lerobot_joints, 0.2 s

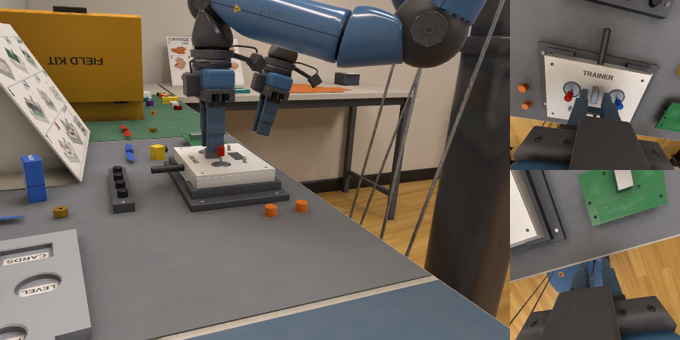R joints 0 -32 128 0 -81 0, 293 -216 58, 25 0 -97, 0 -100 0, 25. L joints -35 13 91 0 -103 42, 434 -35 76, 0 0 -100, 11 -99 0, 25. Torso joints 765. Base. Camera 543 634 238, -26 -92 -30, -96 26 3
{"right_j1.pos": 0.1, "right_j2.pos": -32.1, "right_j3.pos": 127.7, "right_j4.pos": 0.0, "right_j5.pos": -81.4, "right_j6.pos": -0.2, "right_grip.pos": 26, "left_j1.pos": -35.3, "left_j2.pos": 12.7, "left_j3.pos": 90.7, "left_j4.pos": -0.1, "left_j5.pos": -103.5, "left_j6.pos": 41.9, "left_grip.pos": 27, "t1.pos": 764.9, "forward.pos": 0.0, "left.pos": 0.0, "turn_left.pos": 0.0}

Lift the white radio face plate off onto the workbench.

{"right_j1.pos": 0.1, "right_j2.pos": -32.1, "right_j3.pos": 127.7, "right_j4.pos": 0.0, "right_j5.pos": -81.4, "right_j6.pos": -0.2, "right_grip.pos": 26, "left_j1.pos": -35.2, "left_j2.pos": 12.4, "left_j3.pos": 88.8, "left_j4.pos": -0.1, "left_j5.pos": -101.2, "left_j6.pos": 41.8, "left_grip.pos": 27, "t1.pos": 764.9, "forward.pos": 0.0, "left.pos": -0.1, "turn_left.pos": 0.0}
